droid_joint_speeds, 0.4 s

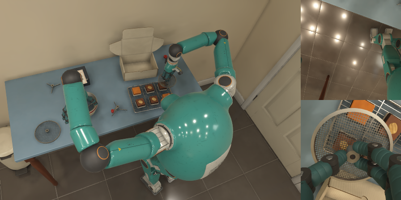R joints 88 65 -65 130 98 -91 -14, 334 -156 997, -1 0 -100, -13 99 0, 6, tips 0 -12 145, 12 10 146, -12 11 147. L joints 20 126 5 104 129 -95 110, 322 419 1182, 0 0 -100, 0 -100 0, 126, tips 0 75 145, 12 -74 147, -12 -74 147. Torso joints 480. Base. Camera -222 580 2129, 36 -40 -84, -62 -78 11

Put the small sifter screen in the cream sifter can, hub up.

[0.00, 0.00, 0.00, 0.00, 0.00, 0.00, 0.00, 1.00, 0.000, 0.000, 0.000, 0.000, 0.000, 0.000, 0.000, 0.000, 0.000, -0.01, 0.00, 0.00, 0.00, 0.00, 0.00, 0.00, 0.00, 0.000, 0.000, 0.000, 0.000, 0.000, 0.000, 0.000, 0.000, 0.000, 0.000, 0.063, 0.069, -0.051]
